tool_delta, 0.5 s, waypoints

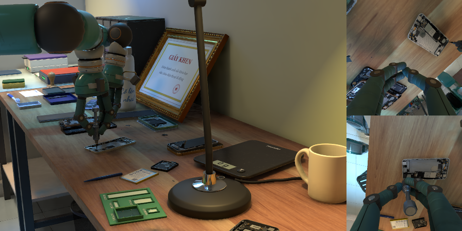R -207 326 1162, 0 100 -1, 72 0 69, 4, tips 0 -11 145, 12 9 146, -12 12 146. L -202 335 1324, -20 95 -24, -33 -29 -90, 0, tips 0 4 144, 12 -4 146, -12 -5 146. Base. Camera 391, -1 25 97, 100 2 0

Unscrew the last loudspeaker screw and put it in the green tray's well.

R500500504500500500496t500514494i500492497m500484493 L500501499t500499500i500502499m500501500 B501500500
